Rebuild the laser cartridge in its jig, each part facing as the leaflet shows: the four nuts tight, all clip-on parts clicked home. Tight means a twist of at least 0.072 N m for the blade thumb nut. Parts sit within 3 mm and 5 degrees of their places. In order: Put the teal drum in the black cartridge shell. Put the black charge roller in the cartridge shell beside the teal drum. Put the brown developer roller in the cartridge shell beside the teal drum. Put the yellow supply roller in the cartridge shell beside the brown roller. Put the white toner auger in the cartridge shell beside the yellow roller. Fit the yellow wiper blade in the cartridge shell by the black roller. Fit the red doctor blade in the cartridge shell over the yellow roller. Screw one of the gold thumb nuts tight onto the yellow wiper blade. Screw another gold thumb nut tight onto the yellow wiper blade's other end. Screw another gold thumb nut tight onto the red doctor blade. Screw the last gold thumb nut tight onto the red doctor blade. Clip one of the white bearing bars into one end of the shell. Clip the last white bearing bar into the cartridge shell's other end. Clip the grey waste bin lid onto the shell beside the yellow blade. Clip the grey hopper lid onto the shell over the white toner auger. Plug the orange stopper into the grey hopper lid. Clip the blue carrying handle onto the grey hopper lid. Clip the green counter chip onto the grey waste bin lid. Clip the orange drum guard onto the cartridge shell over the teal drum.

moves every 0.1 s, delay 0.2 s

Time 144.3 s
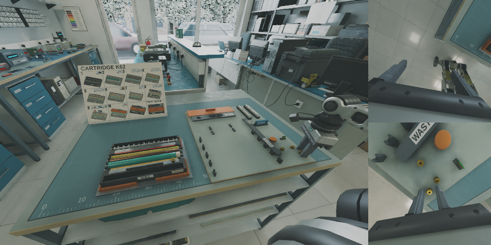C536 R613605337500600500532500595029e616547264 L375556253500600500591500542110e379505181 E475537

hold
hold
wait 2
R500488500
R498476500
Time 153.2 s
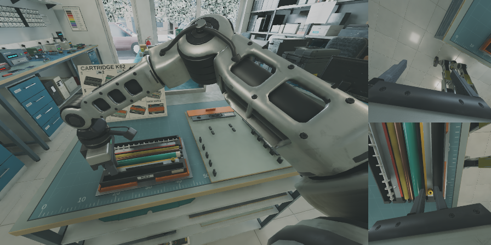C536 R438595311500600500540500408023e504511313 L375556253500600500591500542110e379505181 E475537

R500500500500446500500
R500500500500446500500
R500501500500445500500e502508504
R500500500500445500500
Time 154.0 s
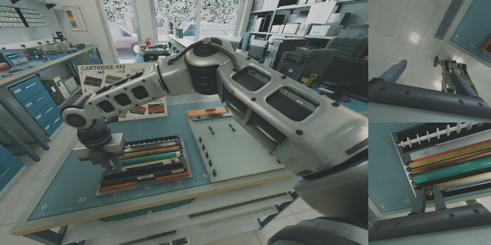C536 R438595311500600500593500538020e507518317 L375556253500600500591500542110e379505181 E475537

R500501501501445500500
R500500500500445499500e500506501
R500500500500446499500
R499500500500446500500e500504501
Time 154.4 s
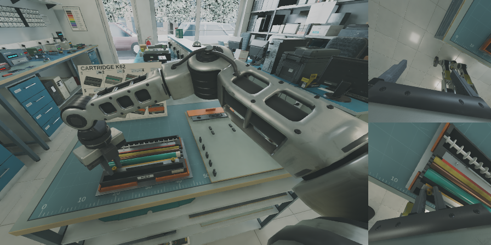C536 R438595311500600500535500594020e508522318 L375556253500600500591500542110e379505181 E475537

R500500500500445500500
R500500500500445500500
R500501500500445500500e500505501
R500500500500445500500
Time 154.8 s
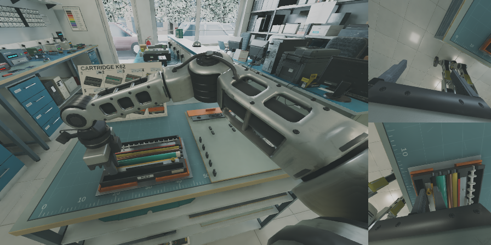C536 R438595311500600500455500589020e508524319 L374556253500600500591500542110e379505181 E475537

R500499500500445500500
R500500500500446500500e501503501
R500500500500446500500
R500500500501445500500
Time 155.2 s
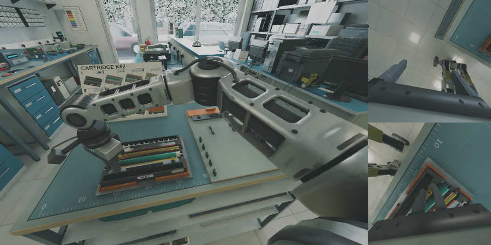C536 R438595311500600500404500527020e508526319 L375556253500600500591500542110e379505181 E475537

R500501500500445500500e502504501
R500500500500445500500
R500500500500445500500
R500500500500445500500e499502500
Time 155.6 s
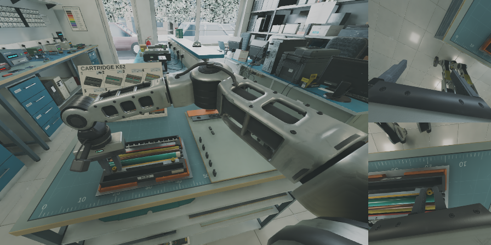C536 R438595311500600500414500448020e509528319 L375556253500600500591500542110e379505181 E475537

R500500501500446500500
R500500500500458500500
R500500500500479500500
R500500500
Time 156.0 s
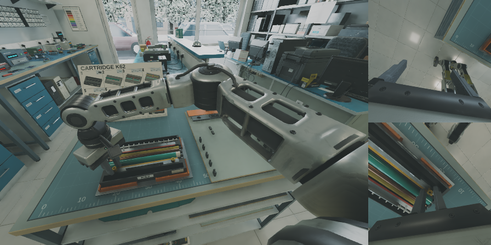C536 R438595311500600500478500403020e509529320 L375556253500600500591500542110e379505181 E475537

hold
hold
R500500500500501500489
hold
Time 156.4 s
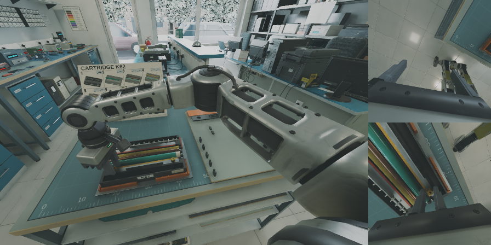C536 R438595311500600500488500401020e509530320 L375556253500600500591500542110e379505181 E475537

hold
hold
R500500501501512500500
R500500501501534500500e499495499
R500500501500549500500
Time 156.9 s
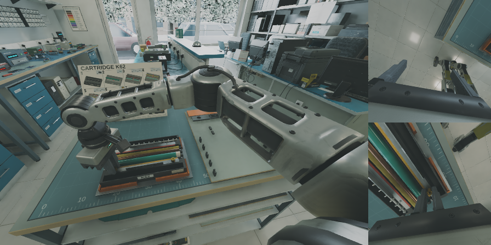C536 R438595311500600500485500401013e509530320 L375556253500600500591500542110e379505181 E475537

R500500501500554500500
R500500501500555500500e499495499
R500500501500555500500
R500500501500555500500
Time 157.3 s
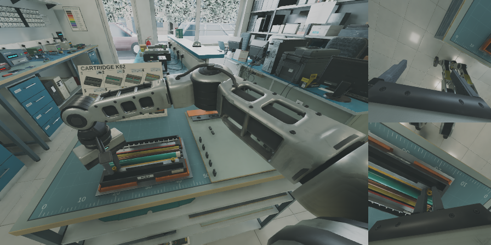C536 R438595311500600500424500435013e509528320 L375556253500600500591500542110e379505181 E475537

R500500501500555500500e499495499
R500500501500555500500
R500500501500555500500
R500500501500555500500e500494499
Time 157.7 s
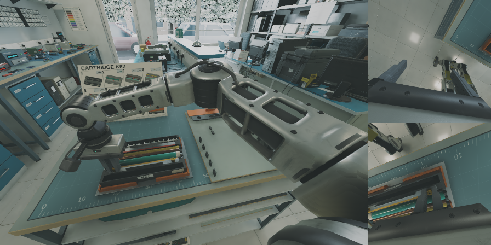C536 R438595311500600500401500511013e508526319 L374556253500600500591500542110e379505181 E475537

R500500501500555500500
R500500501500555500500
R500500501500555500500e498493498
R500500501500555500500
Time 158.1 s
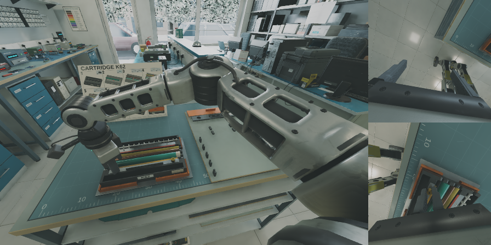C535 R438595311500600500441500581013e508525319 L374556253500600500591500542110e379505181 E475537

R500500501500555500500
R500500501500555500500e497492497
R500500501500555500500
R500500501500554500500
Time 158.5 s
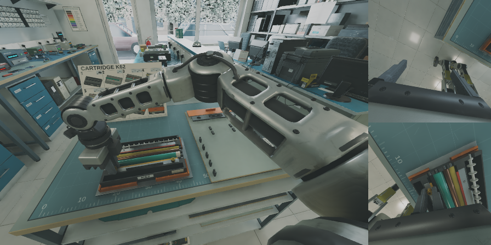C536 R438595311500600500520500598013e508522318 L375556253500600500591500542110e379505181 E475537

R500500501500554500500e497492497
R500500501500555500500
R500500501500555500500
R500500501500555500500e497492496
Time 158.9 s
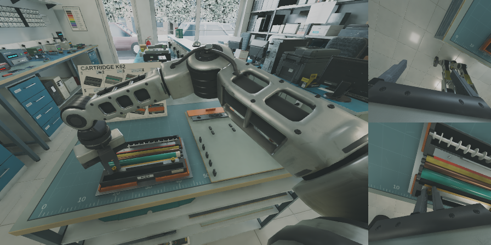C536 R438595311500600500585500553013e507519317 L374556253500600500591500542110e379505181 E475537

R500500501500555500500
R500500501500555500500e496490495
R500500501500555500500
R500500501500555500500
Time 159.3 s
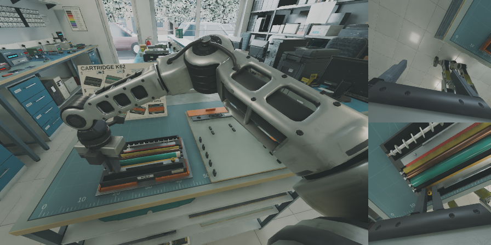C536 R438595311500600500596500473013e506515315 L375556253500600500591500542110e379505181 E475537

R500500501501554500500e496489493
R500500501501542500500
R500500501500521500500
hold
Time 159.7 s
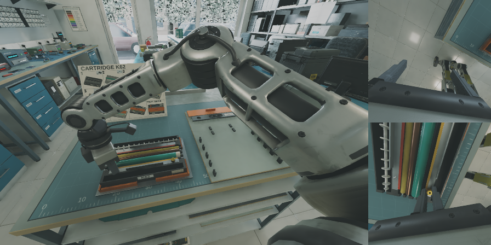C536 R438595311500600500548500412013e504511313 L375556253500600500591500542110e379505181 E475537

hold
R500500501500500500510
R500500501500500500506
hold
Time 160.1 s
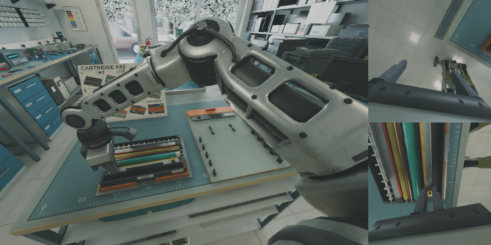C536 R438595311500600500538500407013e504511313 L375556253500600500591500542110e379505181 E475537

hold
R500500499500495500500
R500500500500476500500
R500500500500457500500e502506504
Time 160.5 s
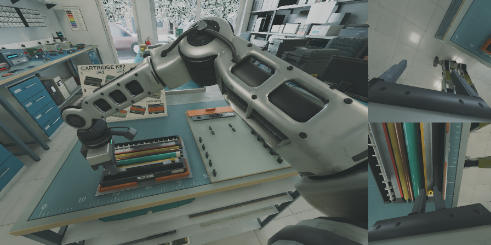C536 R438595311500600500538500408019e504511313 L375556253500600500591500542110e379505181 E475537

R500500500500448500500
R500500499501445500500
R500501500500445500500e502509504
R500500500500445499500
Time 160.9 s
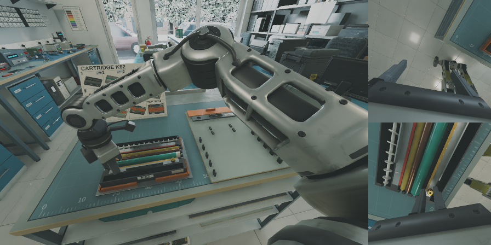C536 R438595311500600500586500449019e506515315 L375556253500600500591500542110e379506181 E475537

R500500500500445500500
R500500500500445500500e502507503
R500500500500446500500
R500499500500446500500
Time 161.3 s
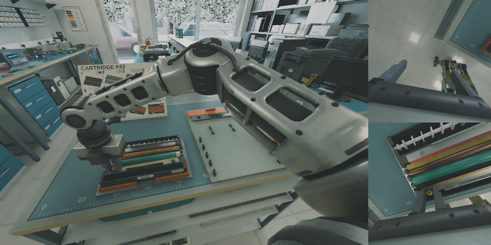C536 R438595311500600500596500529019e507519317 L375556253500600500591500542110e379505181 E475537

R500500500500445499500e502506502
R500501500500445500500
R500500500500445500500
R500500500500445500500e500504501
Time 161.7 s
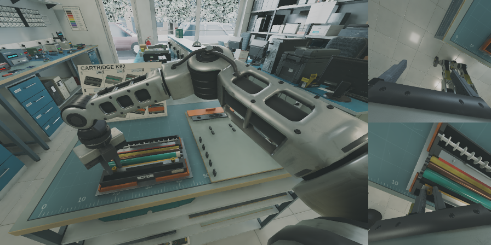C536 R438595311500600500544500590019e507522318 L374556253500600500591500542110e379505181 E475537

R500500500501445500500
R500500500501445500500
R500500500500446500500e500504501
R500500500500446500500
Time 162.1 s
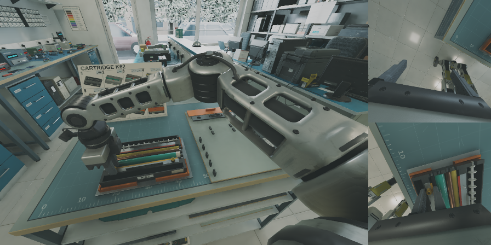C536 R438595311500600501464499593019e508524319 L375556253500600500591500542110e379505181 E475537

R500500500500445500500
R500501500500445499500
R500500501500445500500e499502500
R500500500500445500500
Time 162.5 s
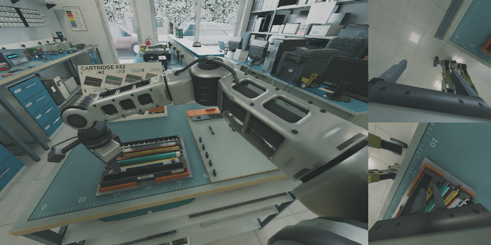C536 R438595311500600500407500537019e508527319 L375556253500600500591500542110e379505181 E475537

R500500500500445500500
R500500500500446500500e501504501
R500500500500446500500
R500500500500445500500
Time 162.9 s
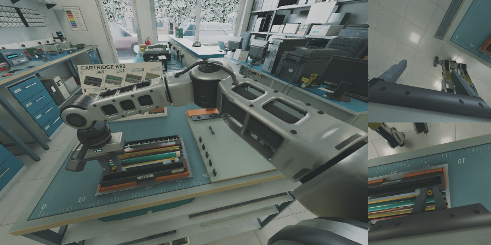C536 R438595311500600500410500456019e509528319 L375556253500600500591500542110e379505181 E475537

R500500500500445500500e500501500
R500500500500449500500
R500500499500468500500
R500500500500489500500
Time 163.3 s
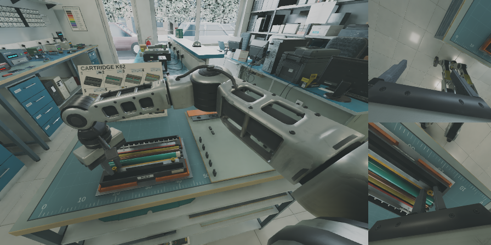C536 R438595311500600500470500405019e509529319 L375556253500600500591500542110e379505181 E475537

hold
R500500500500500500500
hold
R500500500500500500490
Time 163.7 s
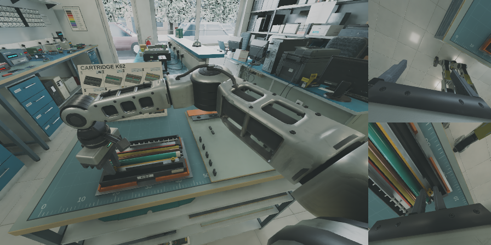C536 R438595311500600500489500401019e509529320 L375555253500600500591500542110e379505181 E475537

hold
hold
hold
R500500501500504500500
R500500501500523500500
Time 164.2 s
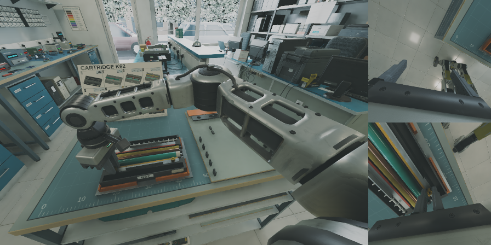C536 R438595311500600500489500401013e509529320 L375555253500600500591500542110e379505181 E475537

R500500501500544500500e501497500
R500500501501553500500
R500500501501554500500e499494499
R500500501500555500500
